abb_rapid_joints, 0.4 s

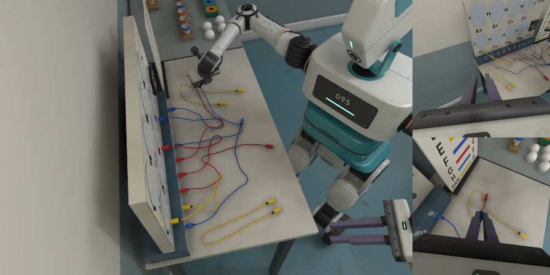R joints 103 102 -106 123 -120 106 121, 263 -587 123, -11 -50 -86, -97 22 0, 12. L joints 142 90 -127 125 -64 44 -21, 464 227 307, 56 -66 -50, -76 -64 0, 24. Torso joints 344. Base. Camera 829 247 1087, -33 -49 -81, -76 65 -8
T_ROB_R: MoveAbsJ [102.7,102.2,-105.7,123.2,-120.4,105.7,120.9], vmax, fine, tool0;
T_ROB_R: g_MoveTo 12.0;
T_ROB_L: MoveAbsJ [141.6,90.0,-127.3,124.5,-63.8,44.1,-20.7], vmax, fine, tool0;
T_ROB_L: g_MoveTo 24.2;
Set_torso [343.9];
Set_base [0.0,0.0,0.0];

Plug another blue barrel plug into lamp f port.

T_ROB_R: MoveAbsJ [104.9,91.8,-98.6,126.5,-113.0,105.4,108.5], vmax, fine, tool0;
T_ROB_R: g_MoveTo 0.0;
T_ROB_L: MoveAbsJ [141.6,90.0,-127.3,124.5,-63.7,44.1,-20.7], vmax, fine, tool0;
Set_base [0.1,0.0,0.0];
